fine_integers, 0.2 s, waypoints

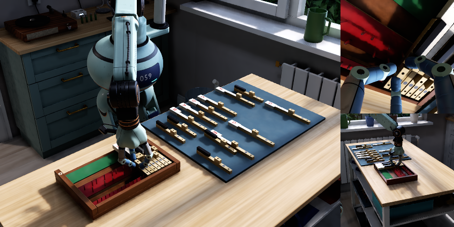R 504 -386 58, -2 9 -100, -2 100 9, 22, tips 0 -10 144, 23 10 146, -20 9 146. Base. Camera 1322 -957 837, -64 56 -52, 66 75 -1
50444,-38642,5841,393,-31231,-1390,2181,0,-1006,14398,2254,979,14618,-2029,872,14632,0,0,0

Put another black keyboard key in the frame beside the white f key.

50437,-38664,5826,393,-31230,-1387,3352,0,-2287,14645,2497,1426,14618,-2026,1125,14630,-2,4,0
